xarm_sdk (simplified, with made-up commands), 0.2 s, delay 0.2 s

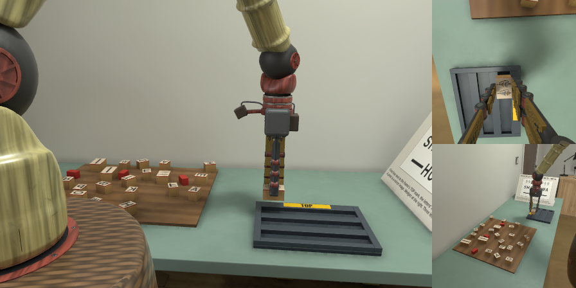R 410 -446 82, 0 0 -100, 96 -27 0, 33. Base. Camera -392 -195 386, 96 -14 -25, -14 -99 0
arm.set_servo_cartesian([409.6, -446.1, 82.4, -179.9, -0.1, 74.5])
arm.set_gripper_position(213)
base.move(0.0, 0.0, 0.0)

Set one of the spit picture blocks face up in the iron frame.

arm.set_servo_cartesian([409.6, -445.5, 70.8, -179.9, -0.1, 74.5])
arm.set_gripper_position(155)
base.move(0.2, 0.2, 0.0)
